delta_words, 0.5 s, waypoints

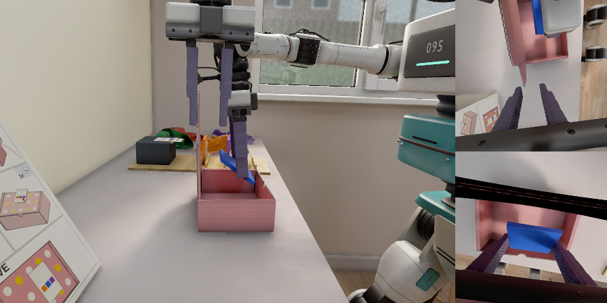R 33 178 669, 10 99 1, -7 -1 100, 87. L -29 55 501, -1 100 1, 100 1 7, 36. Camera 277, 1 21 98, 100 -3 0

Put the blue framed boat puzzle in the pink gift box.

R right 10 down 45 near 5 tipaway 0 close 2 L right 0
